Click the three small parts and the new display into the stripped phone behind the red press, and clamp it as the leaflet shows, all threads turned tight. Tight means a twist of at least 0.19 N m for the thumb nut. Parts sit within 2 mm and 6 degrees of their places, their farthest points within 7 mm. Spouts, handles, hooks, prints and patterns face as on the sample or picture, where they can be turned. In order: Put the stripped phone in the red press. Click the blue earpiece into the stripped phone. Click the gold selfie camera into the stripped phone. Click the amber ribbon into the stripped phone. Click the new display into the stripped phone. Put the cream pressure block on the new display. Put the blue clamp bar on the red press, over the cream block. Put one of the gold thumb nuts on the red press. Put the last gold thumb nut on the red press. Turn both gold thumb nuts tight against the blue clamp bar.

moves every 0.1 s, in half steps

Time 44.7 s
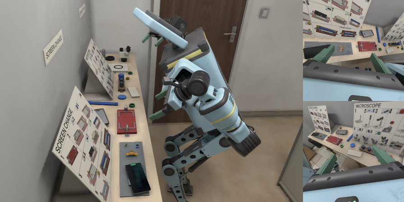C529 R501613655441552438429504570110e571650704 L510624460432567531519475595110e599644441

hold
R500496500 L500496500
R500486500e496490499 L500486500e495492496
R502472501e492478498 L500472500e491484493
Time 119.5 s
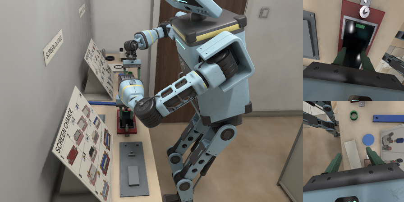C529 R479665613509594467403500474076e533592676 L476683532499600500599501511044e505628459

L503532495
L503536495
L503538495
L503540495
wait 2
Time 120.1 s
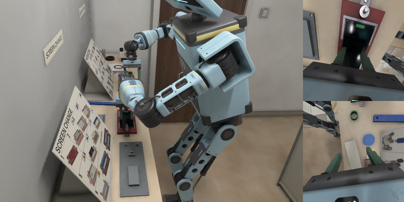C529 R479665613509594467403500474076e533592676 L476683532499600500599501511044e505628459

R497514510502498501500 L502514497
R499530518504498500500 L500488496
R501542522506498501500 L503454479499498502500
R504546521506498501500 L505426459501496505500
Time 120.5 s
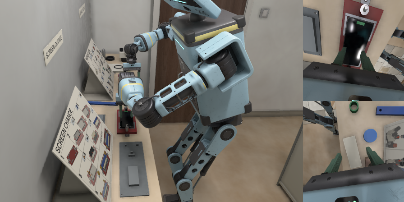C529 R479671617509595470404500473076e533593676 L476679530499600500599501511044e504627457

R504540514504498500500 L508440438503492515500
R500530507 L507462423504486525500
R501518503502500501500 L509476413505484528500
L509478404505484531500
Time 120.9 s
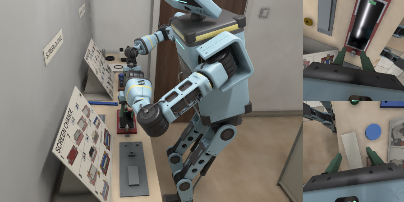C529 R480678619508596472404500472076e533596676 L478668511479598502596520522044e509624438

L510480402505484531500
L512482403505486528500
L511484400503486523500
L514488400501484514500
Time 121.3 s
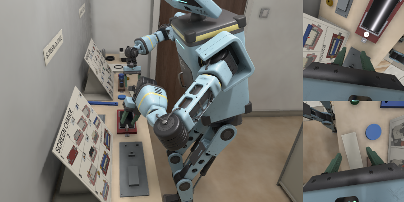C529 R480678619508596472404500472076e533596676 L481664489461592502587537533044e524620417

L517492399498484503500
L520494398497484494500
L520496398498484492500
L521498399498484492500
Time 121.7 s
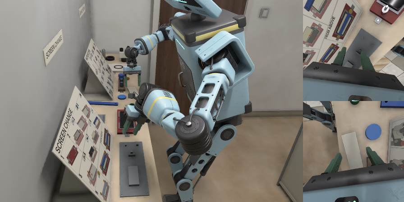C529 R480678619508596472404500472076e533596676 L485662467463593496583535543044e540612402

L520498401496486491500
L519498412498488492500
L515498430499488495500
L509500452499492495500
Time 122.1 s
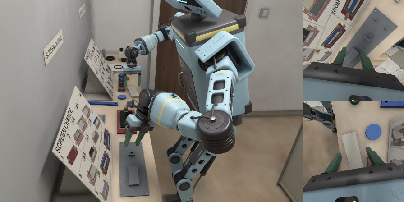C529 R480678619508596472404500472076e533596676 L489662449469595491581531550044e553602394

L504500477
hold
hold
hold
hold
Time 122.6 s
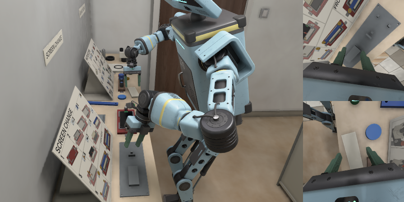C529 R480678619508596472404500472076e533596676 L489662447470595491581530550044e555600393

R503522502
R507542504500498500500
R507544504
R503536502500498500500
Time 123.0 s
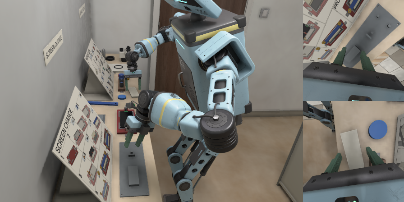C529 R481685619509596472404500471076e533600675 L489662447470595491581530550044e555600393

R503530502
R502522501
R500510500
hold
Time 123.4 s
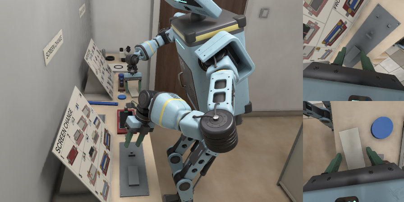C529 R482689619509596472405500470076e533603674 L489662447470595491581530550044e555600393

hold
R498500499500500500474
hold
hold
hold
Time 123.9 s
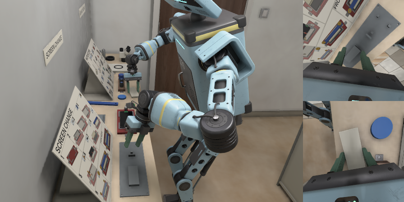C529 R481689619509596472405500470053e533603674 L489662447470595491581530550044e555600393

hold
hold
R500500500500500500496
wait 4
R501476491
R500450479
R500426463500502500500
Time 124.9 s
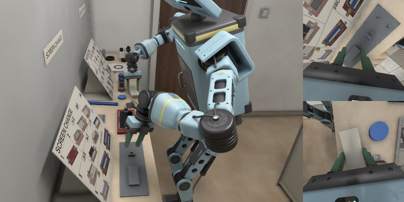C529 R481684617509596472405500470053e533601675 L489662447470595491581530550044e555600393

R500420447
R500436428500504500500
R497458408500506500500
R496476399500506500500
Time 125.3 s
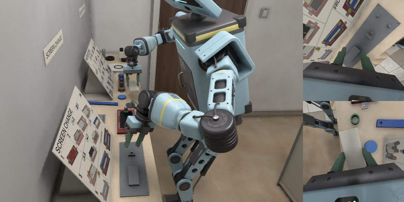C529 R481671604508596472404500473053e529605672 L489662447470595491581530550044e555600393

R495486396500506500500
R496492394500506500500
R496496394499506502500
R495498393499506502500
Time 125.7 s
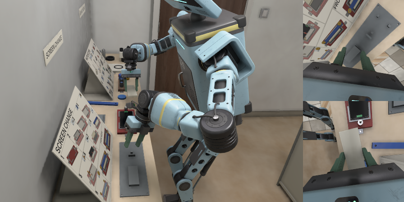C529 R480668578507596472403500478053e517622658 L489662447470595491581530550044e555600393

R495500393498506499500
R495502393498506499500
R496506394500506500500
R496508394499506502500
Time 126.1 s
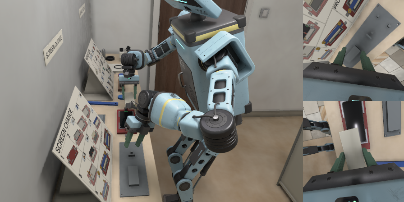C529 R479669557506596471402500481053e506633638 L489662447470595491581530550044e555600393

R495512396499506502500
R496526403
R497538417498504499500
R498544448
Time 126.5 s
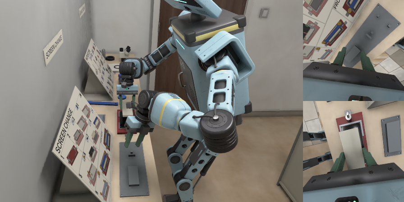C529 R478674533505596471401500485053e501639620 L489662447470595491581530550044e555600393

R499540474 L500500500
R500524493
hold
hold
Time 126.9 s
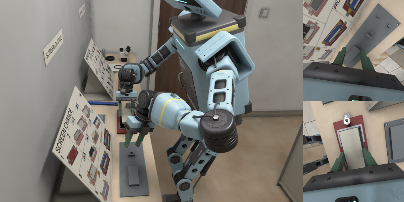C529 R478680530504596471401500485053e502641617 L489662447470595491581530550044e555600393

hold
R500500500
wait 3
R500508500
R499518502503502499500
R499520502
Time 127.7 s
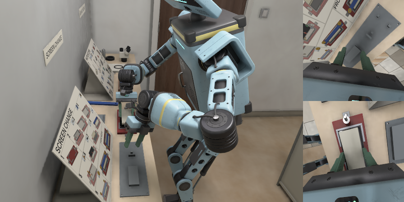C529 R478682530504596472401500486053e502641617 L489662447470595491581530550044e555600393

R498514499500500500500
R500508500
hold
R502504501
hold
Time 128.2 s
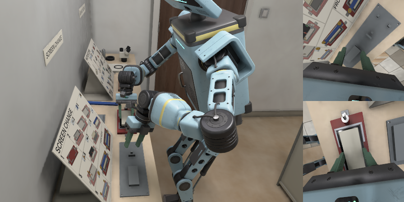C529 R478684530504596471401500486053e503642617 L489662447470595491581530550044e555600393

hold
hold
hold
R500500500500500500500
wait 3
R500500500500500500513
hold
hold
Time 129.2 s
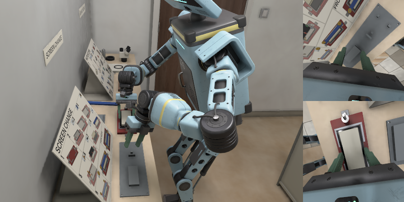C529 R478684530504596471401500486066e503642617 L489662447470595491581530550044e555600393

hold
hold
hold
R498478503500504500500
R493454508500508500503
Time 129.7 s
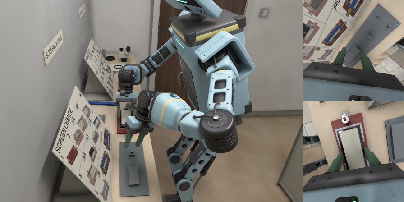C529 R477680531503596471401500488066e502641617 L489662447470595491581530550044e555600393

R480444519500516500500
R471448530500524500500
R469462530499530502500
R472478525499534502500
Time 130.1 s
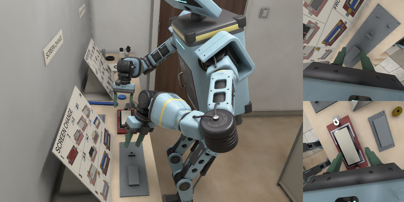C529 R472671535498596471400499504069e500638621 L489662447470595491581530550044e555600393

R474488524499536502500
R472488528497538501500
R470488529497536501500
R470488529499536502500
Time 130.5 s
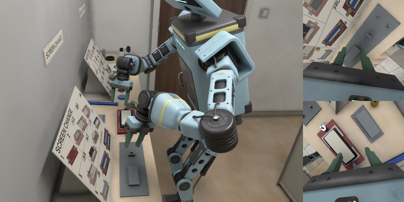C529 R465668542488595471406499535069e502639624 L489662447470595491581530550044e555600393

R469490530499536502500
R469490530499536502500
R468490532499536502500
R468492532499536502500
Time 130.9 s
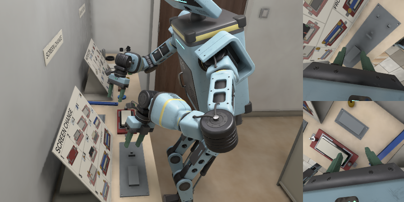C529 R459666548480595475417498556069e503638626 L489662447470595491581530550044e555600393

R468494532499536502500e508506502
R470494531499536502500
R471492530497536501500
R470492529499536502500e497490510
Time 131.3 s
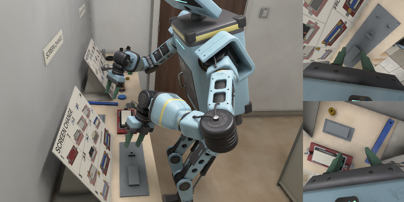C529 R451664555472594481438498579069e505639627 L489662447470595491581530550044e555600393

R470496531499536502500e489482515
R470496531499536502500e492486514
R470496531497534501500e491488511
R469494530499534502500e489482512
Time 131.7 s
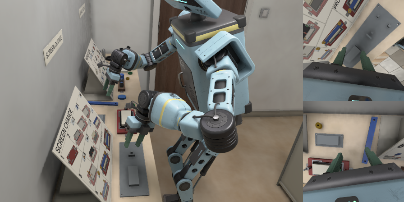C529 R444663563467594488462498592069e503636630 L489662447470595491581530550044e555600393

R470496531499536502500e491486508
R470494531499536502500e489484507
R473498531499534502500e488482509
R474496529499532502500e490486506
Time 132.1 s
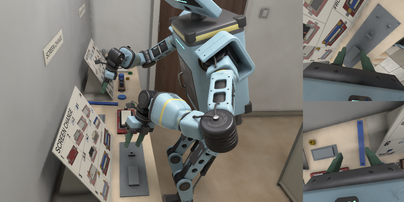C529 R438662569463593497488498599069e500632632 L489662447470595491581530550044e555600393

R480498523497526501500e492490502
R485496514499516502500e492490502
R493498508500508500500e495492501
R499500502
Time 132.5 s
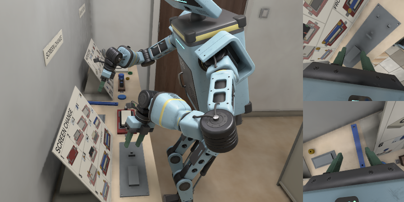C529 R435662572463593500499499600069e499630633 L489662447470595491581530550044e555600393

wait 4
R500500500
hold
hold
R497524501501500503500
R495546501500500504500
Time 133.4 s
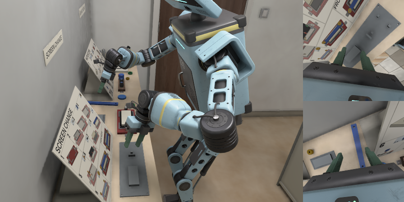C529 R435666572462593501499499600069e499631633 L489662447470595491581530550044e555600393

R494560503499500506500
R492562502500500507500
R495566501500500507500
R493562500500498507500
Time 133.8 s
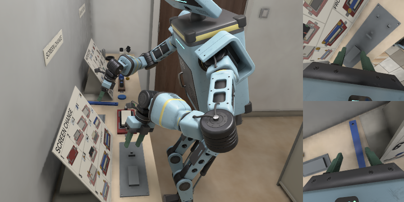C529 R434677573458591500499499600069e504635633 L489662447470595491581530550044e555600393

R495554501500498507500
R496544502
R497532501
R498524499
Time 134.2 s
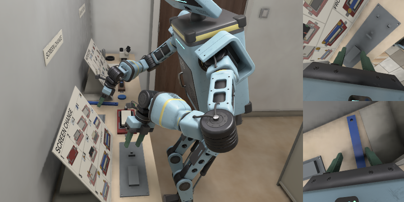C529 R433688573455589500498499600069e507638632 L489662447470595491581530550044e555600393

hold
R500504500
R500500500499500502460
R500500500500500500460
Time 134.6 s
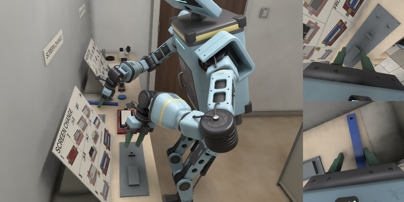C529 R433689573455589500498499600055e507638632 L489662447470595491581530550044e555600393

R500500500500500500460
R501500498500500500473
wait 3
R500500500500500500494
hold
hold
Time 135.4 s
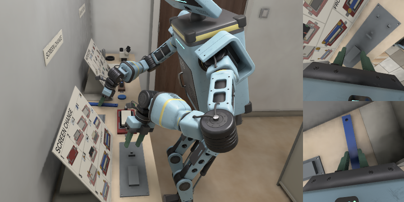C529 R433689573455589500498499600026e507638632 L489662447470595491581530550044e555600393

R508476493
R519450488
R529428478500492500500
R537422468500484500500
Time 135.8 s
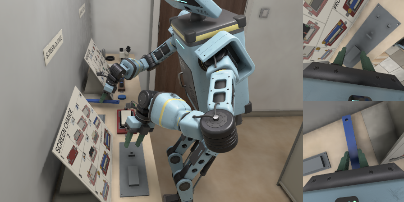C529 R437680570455589499495499600026e506637633 L489662447470595491581530550044e555600393

R539432465500476500500
R537454464500470500500
R530474469500468500500
R522486474500466500500
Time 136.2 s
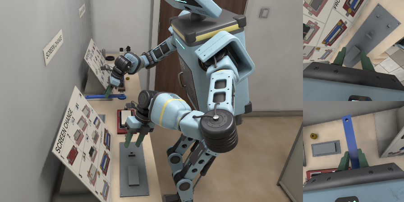C529 R445669562456589490475499597026e504634635 L489662447470595491581530550044e555600393

R520492477500464500500
R520494477500464500500
R524496475500464500500
R525496473500464500500
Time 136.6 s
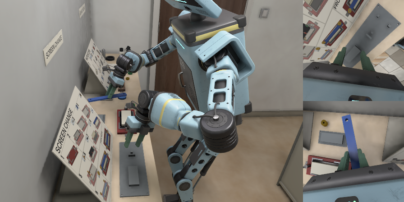C529 R449668557461589478450499586026e504632637 L489662447470595491581530550044e555600393

R527496474500464500500
R526498476500464500500
R527498474500464500500
R528498472500464500500
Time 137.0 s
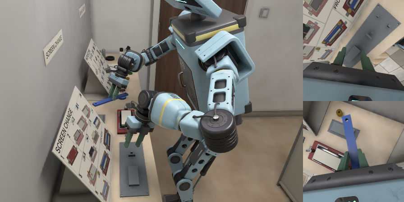C529 R455667551469590469428499569026e503631638 L489662447470595491581530550044e555600393

R527498474500464500500
R527500474501464498500
R527502474501464498500
R527500474500464500500
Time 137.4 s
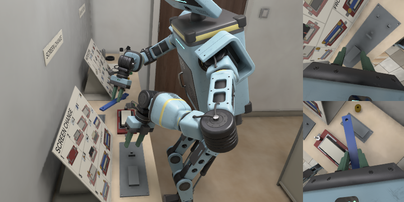C529 R461668546479590462412500547026e501630637 L489662447470595491581530550044e555600393

R528500475500464500500
R530502476500464500500
R527502477500466500500
R527504477500466500500
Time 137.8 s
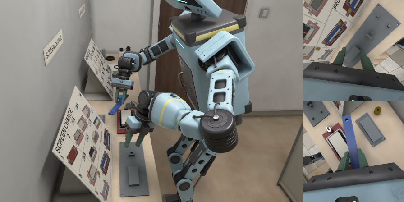C529 R467668541489590458403500525026e499629635 L489662447470595491581530550044e555600393

R527504477498464499500
R525504477498464499500
R526506478500468500500
R527512477500474500500
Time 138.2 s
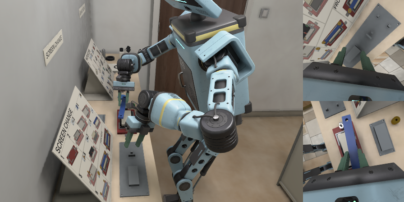C529 R473669535502590456400500495026e497629632 L489662447470595491581530550044e555600393

R525520477500480500500
R520524481500488500500
R513516489
hold
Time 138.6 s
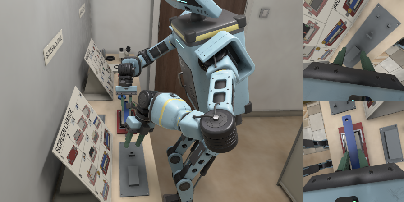C529 R478674531507590456401500485026e497631628 L489662447470595491581530550044e555600393

R500500500500500500500
hold
hold
R500498500
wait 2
R499508502
R497516501501500498500
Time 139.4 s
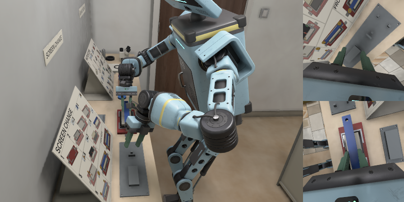C529 R477674531507590457401500485026e497631628 L489662447470595491581530550044e555600393

R499522502
R500522500
R500524500
R500522500
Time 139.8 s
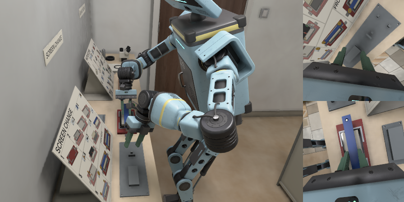C529 R477679532507590457401501485026e498633628 L489662447470595491581530550044e555600393

R500512500
hold
R500502500
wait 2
R500500500502500501513
